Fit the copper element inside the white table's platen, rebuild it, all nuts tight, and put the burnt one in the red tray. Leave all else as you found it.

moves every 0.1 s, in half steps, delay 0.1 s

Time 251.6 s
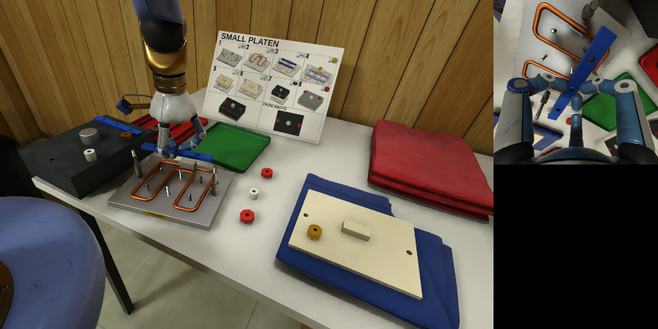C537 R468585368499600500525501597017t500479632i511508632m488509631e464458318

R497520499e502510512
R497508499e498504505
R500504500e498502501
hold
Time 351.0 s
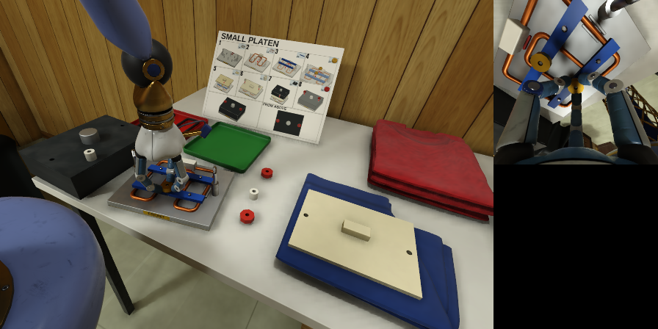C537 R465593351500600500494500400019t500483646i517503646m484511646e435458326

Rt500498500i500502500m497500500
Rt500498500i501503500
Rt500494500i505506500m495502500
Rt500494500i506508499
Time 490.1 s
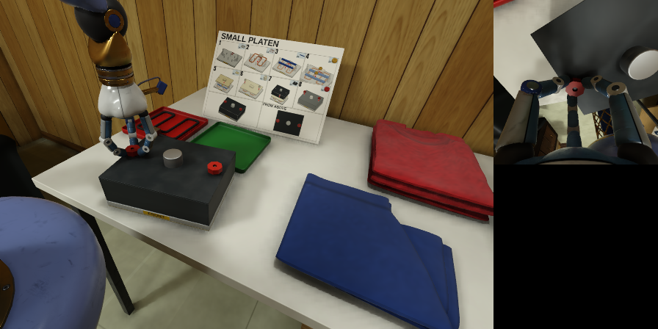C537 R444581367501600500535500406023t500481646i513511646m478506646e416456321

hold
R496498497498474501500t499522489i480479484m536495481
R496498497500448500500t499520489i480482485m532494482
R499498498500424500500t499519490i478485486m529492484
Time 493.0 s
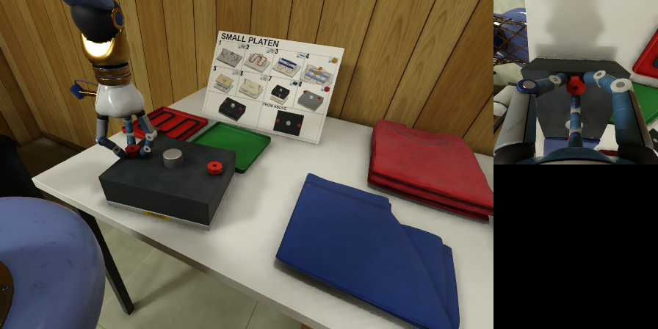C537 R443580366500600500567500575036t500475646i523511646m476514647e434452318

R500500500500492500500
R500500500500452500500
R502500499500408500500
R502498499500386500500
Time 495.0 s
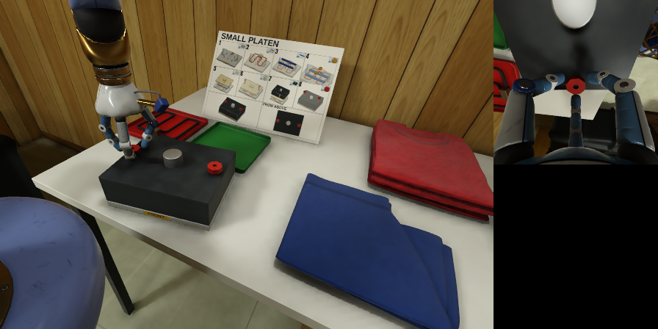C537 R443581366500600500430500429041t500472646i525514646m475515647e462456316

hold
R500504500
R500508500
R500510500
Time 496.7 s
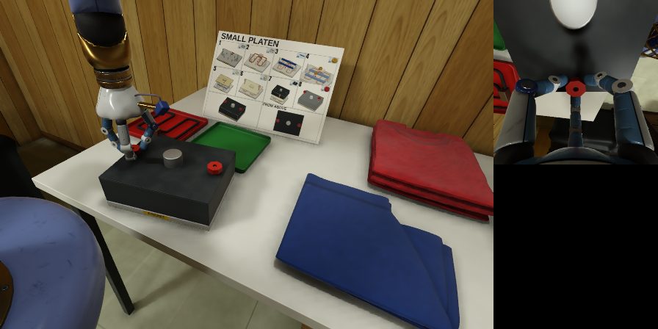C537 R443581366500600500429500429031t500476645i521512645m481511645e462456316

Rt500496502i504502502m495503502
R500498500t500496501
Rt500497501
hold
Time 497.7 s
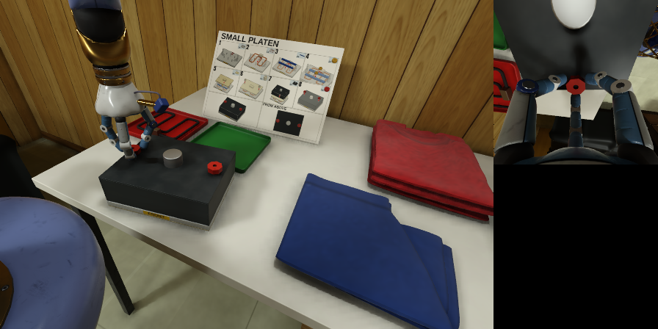C537 R443581366500600500429500429032t500476647i521512647m479512647e462456316

Rt500505500i499499499m505497500
Rt500501500m505497500
Rt500505498i491495496m507496497
Rt500510495i485491493m512493493
R502500499500526500500t500511495i483491493m513492492
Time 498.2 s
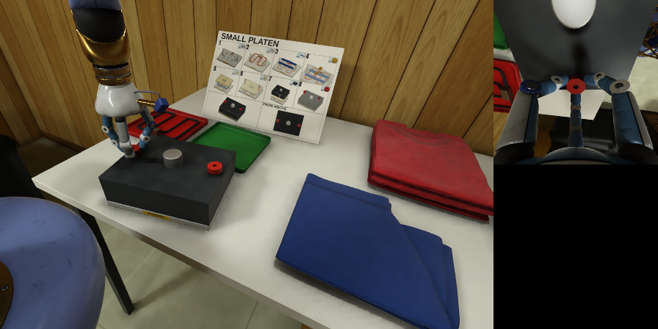C537 R443581366500600500429500429027t500479647i519511647m482510647e462456316

R500498500500570500500i485491493
R500498500501602502500m513492493
R500498500501612502500t500512495i484491492m515491492
R500498500500614500500t500514494i481490491m517490491
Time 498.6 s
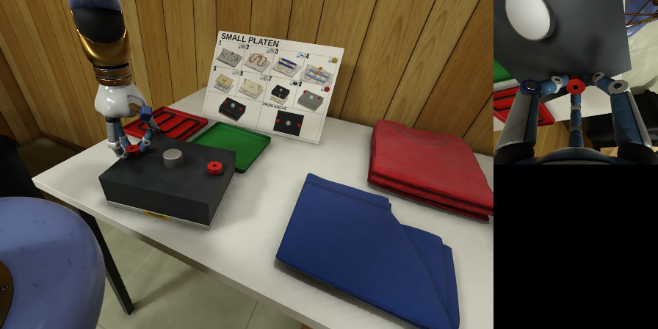C537 R443581366500600500403500477025t500479646i519510647m483510647e458455316

R500498500500614500500t500515493i480489489m518489489
R500498500500614500500
R502498499500614500500
R502498499501614502500
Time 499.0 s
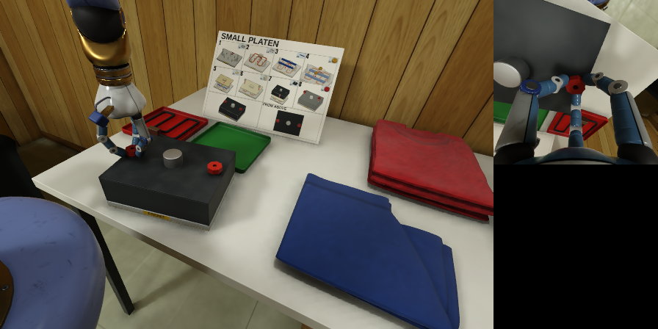C537 R443581366500600500418500558025t500480646i518510647m483510646e450453317

R502498499501614502500
R500498500500588500500
R500498500500542500500
hold
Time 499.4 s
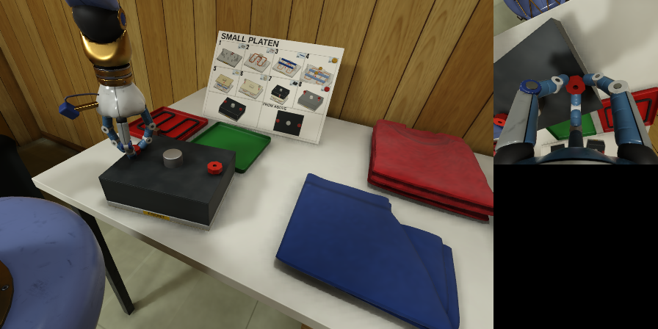C537 R443581366500600500476500597025t500480646i518510647m483510646e443452318

R500498500500500500500t500510495i486492493m512491493
hold
hold
R502498499500524500500
R502498499500550500500
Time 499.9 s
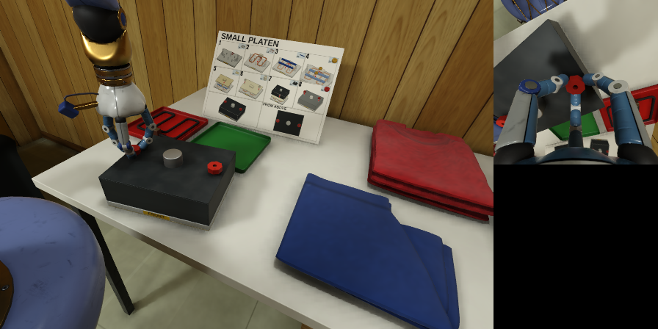C537 R443581366500600500484500599025t500479646i519510647m483510646e443452318

R499498498500574500500
R499498498500590500500t500512495i484492492m514490492
R499498498500598500500t500514494i482491491m516489491
R499498498500594500500t500515493i480489489m518488489
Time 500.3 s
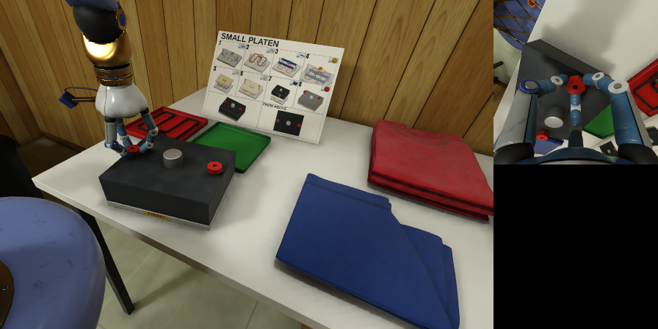C537 R443581366500600500536500593025t500479646i518510647m483510646e439452318

R500498500500558500500
R500498500500520500500
Rt500512495i484490492m515490491
Rt500511496i486492493m513491493
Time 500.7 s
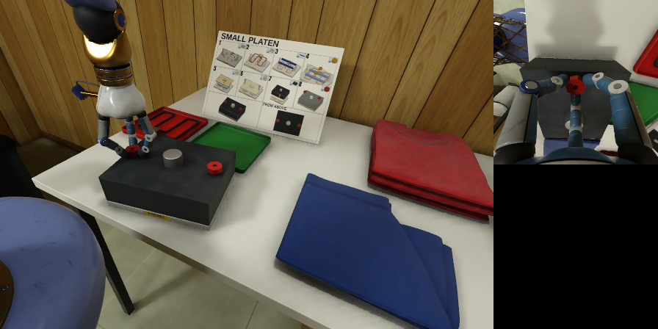C537 R443581366500600500567500575025t500479646i518510647m483510646e435452318

Rt500512495i484491492m515489492
Rt500514494i482490491m517488490
Rt500511496i486492494m512491493
Rt500512495i485491493m514490492
Rt500514494i483490491m516489490
R499496498t500515493i481489489m518488489
hold
Rt500513494i483490491m515489491
Rt500514493i482489490m517488489
Rt500515493i481489489m518488489
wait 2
R500496500500520500500
R500496500500554500500e476500501
R499496498500578500500t500510496i486492494m512490493
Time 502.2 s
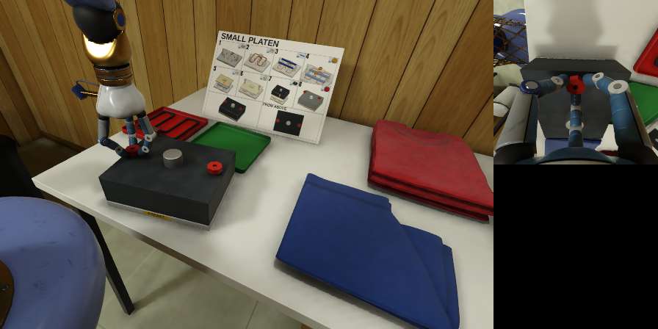C537 R443581366500600500570500571025t500480646i518510647m483510646e435452318

R499498498500586500500
R497498499500586500500t500511495i485492493m513489492
R498498501500586500500t500510495i485493493m511489493
R498498501500566500500t500512495i483492492m513487492
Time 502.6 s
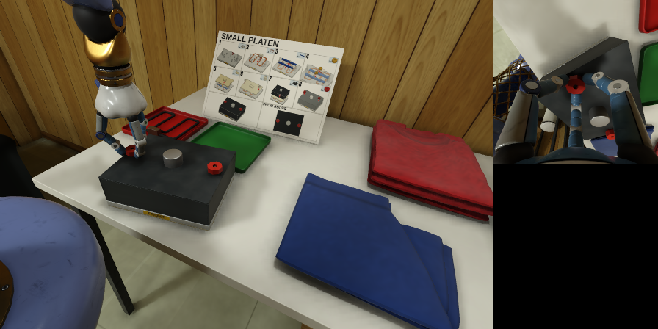C537 R443581366500600500598500518025t500479646i519510647m484511646e429453319

R498498501500532500500t500513494i481492490m514485490
R500498500500510500500t500514493i479492489m515483489
Ri478492489
Ri478493489
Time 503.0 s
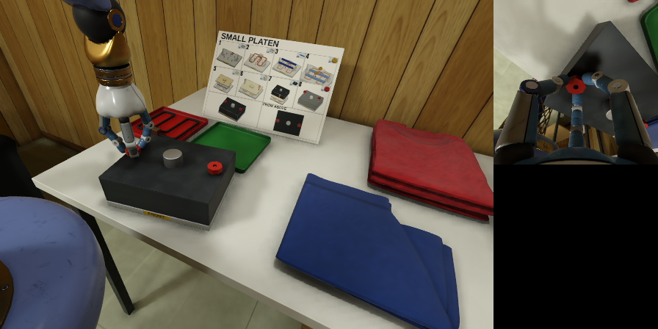C537 R443581366500600500599500488025t500480646i519509647m484512646e426453319

Rm514482489
hold
Rt500507497i489496495m508492495
Rt500501500i500499500m501500500
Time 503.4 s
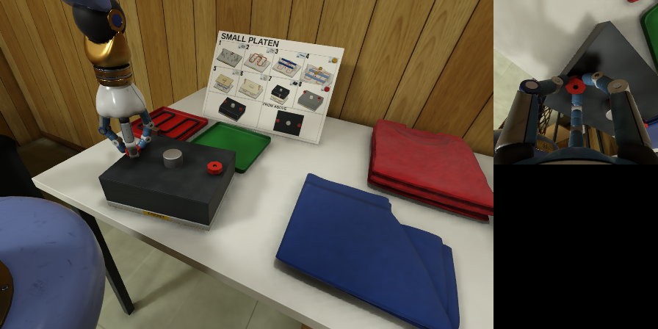C537 R443581366500600500599500488026t500479646i520509647m484513646e426453319

Rt500499500i501500500m499501500
Rt500498500i501501500
Rt500498500i501501500m498500500
Rt500497500i502501500m498500500
Rt500495500i504504500m493501500
hold
Ri502503499
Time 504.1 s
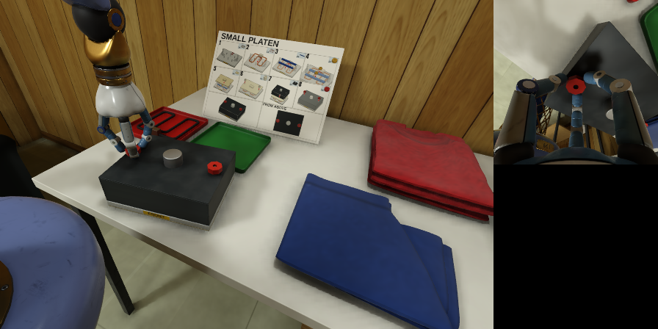C537 R443580366500600500599500488033t500475646i523511647m480514647e426453319

Rm498500500
hold
hold
R500498500500496500500
R500498500500492500500
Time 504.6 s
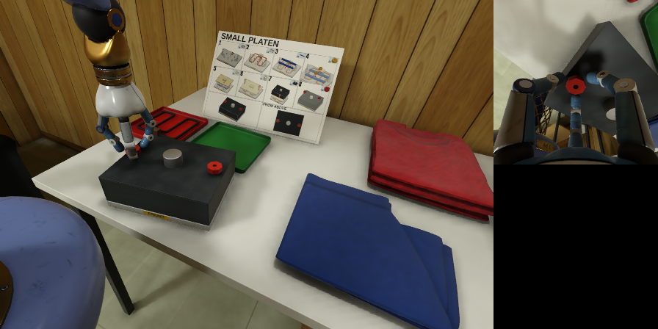C537 R443581366500600500599500488040t500472646i525514646m476515647e426453319

R500500500500490500500t500499500
R500500500500488500500
R500500500500490500500
hold
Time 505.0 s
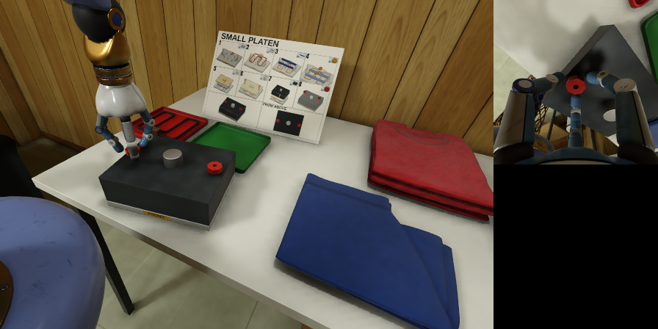C537 R443580366500600500600500496041t500472646i525514646m476515647e426453319

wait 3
Rt500502500i498499500m503498500
Rt500504500i496498500m504497500
Rt500504500m504497500
Rt500504500i496498500m505497500
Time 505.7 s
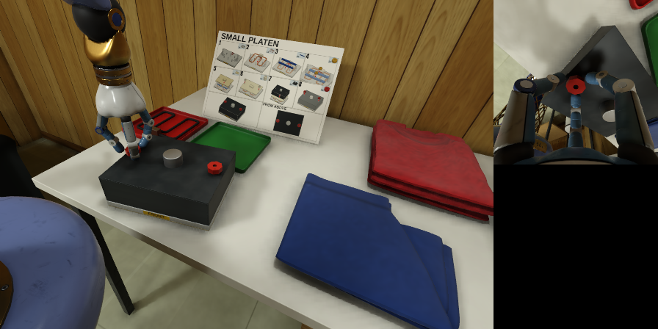C537 R443580366500600500600500497035t500474646i523512646m478513647e427453319

Rt500504500i496498500m505497500
Rt500504500i496498500m505497500
Rt500504500i500501500m500500499
Rt500501500i498499500m503498499
Rt500507497i490494495m512493494
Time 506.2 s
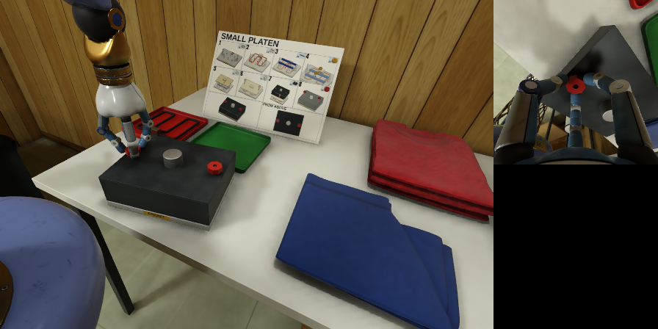C537 R443580366500600500600500497028t500479647i520511647m481511647e427453319

Rt500513494i481489490m520488489
Rt500517491i477487486m525486485
hold
R498498501500502500500m523486486
R498498501500516500500t500514494i482489490m520487489
R500498500500530500500t500511495i485491492m516489491
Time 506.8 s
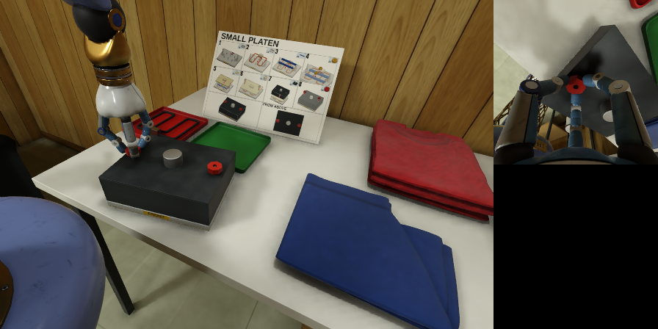C537 R443581366500600500600500495024t500480646i518510646m483511646e427453319

R498498501500536500500t500513494i482490490m518487489
R499498503500538500500t500515493i479490489m519485488
R499498503500540500500t500516492i476490487m520482486
R499498503500540500500i476491487
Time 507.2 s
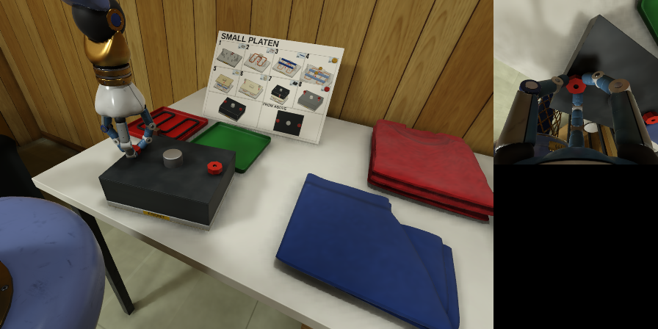C537 R443581366500600499595500469025t500480646i520508646m485513646e424453319

R499498503502540499500i475492487m518481487
R500498504502540499500m518480487
R502498504500540500500
R502498504501542502500i474494487m517479487
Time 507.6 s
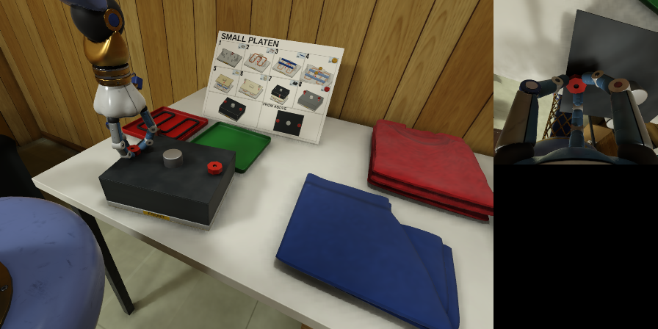C537 R443581366500600500583499444025t500480646i520507646m486513646e422454320

R502498504501542502500
R502498504500538500500i473495487
R502498504500524500500i472496487m516478487
R504498503502512499500
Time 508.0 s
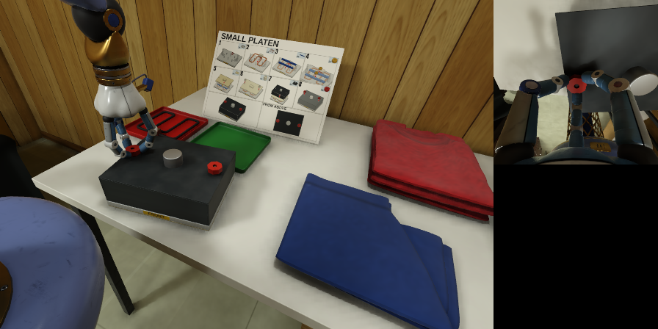C537 R443581366500600499566500425024t500480646i521506646m485511646e419455320

Ri471498487
hold
hold
Rt500508496i486496494m510491494
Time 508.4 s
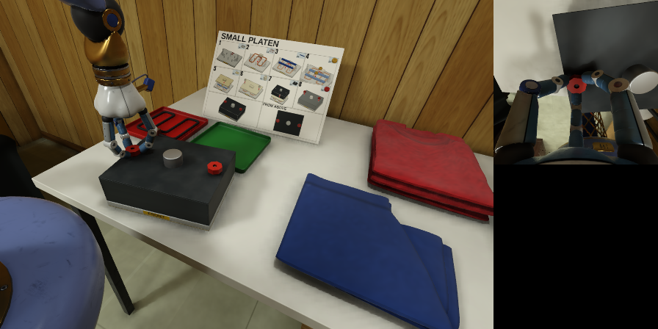C537 R443581366500600500564500423024t500480646i521507646m485510646e419455320

Rt500499500i500499500m501500500
R504496503i501500500m499501500
R504498503500502500500t500499500i501502500
Rt500499500i501502500m499500500
Rt500498499i502502500m499500499
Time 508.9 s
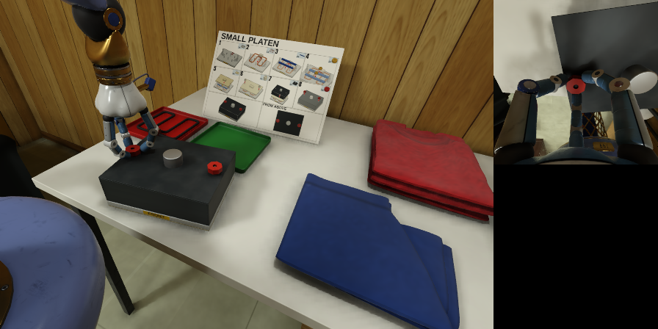C537 R443580366500600500564500423029t500477646i522507646m482512647e419455320

R500498500t500493500i505505500m492504499
Rt500492500i503506500m491504499
Rt500495501m492503500
Ri501504500m497500500
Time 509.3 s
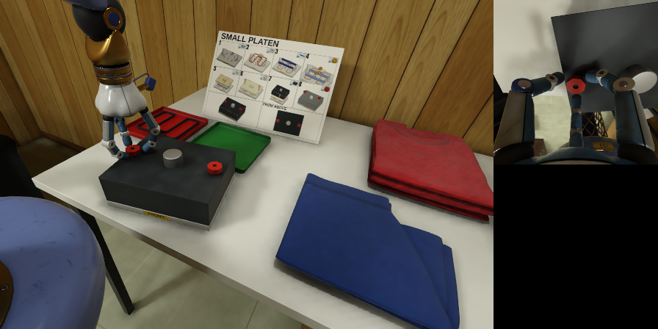C537 R443580366500600500563500423042t500470646i526512646m475516646e419455320

R500498500t500497500i503504500m497501500
R500480500t500492500i508506500m493504500
R500460500500494500500t500488500i511507500m490506500
R501438497500464500500
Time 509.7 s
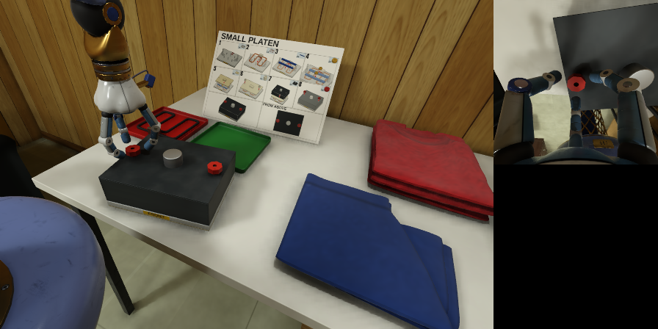C537 R443577366500600500564500423054t500465647i530517646m470518646e419454319

R500420496500430500500
R499412489499412498500
R499416480499408498500
R498436465499412498500
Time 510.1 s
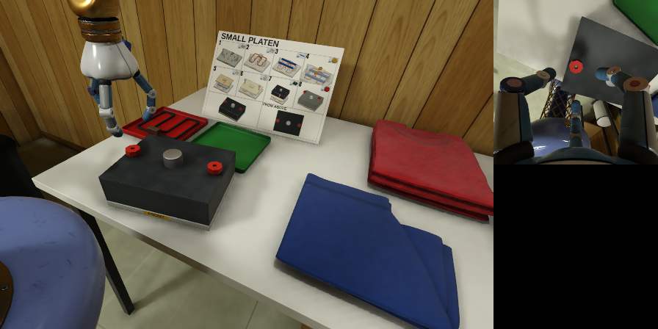C537 R443560365500600501594500465069t500457647i537521646m463521646e423446307

R497458452497422499500
R496480453498440501500
R497494463498460501500
R499500480497478499500
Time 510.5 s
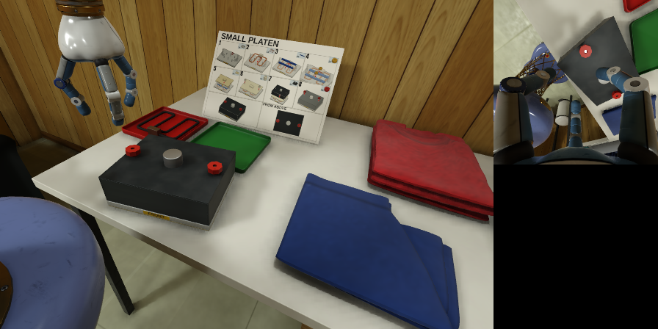C537 R442553356500600501599500516069t500457647i537521646m463522646e429439293

R499500494
R499500498
R499500498500500500500
hold
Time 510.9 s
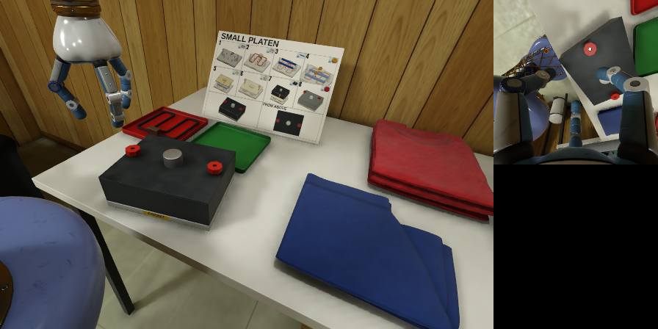C537 R442553354500600500598500522069t500457647i537521646m463522646e430439291

hold
hold
hold
hold
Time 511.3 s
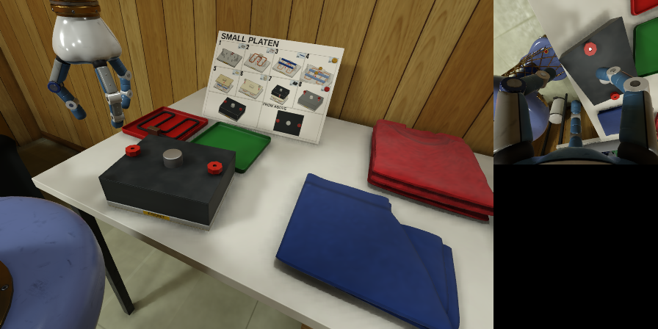C537 R442553354500600500598500522069t500457647i537521646m463522646e430439291

hold
hold
hold
hold
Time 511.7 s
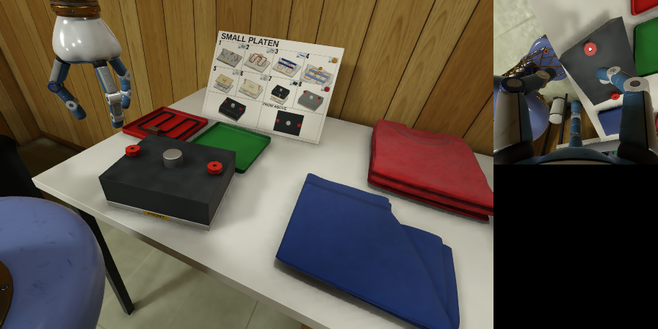C537 R442553354500600500598500522069t500457647i537521646m463522646e430439291

done
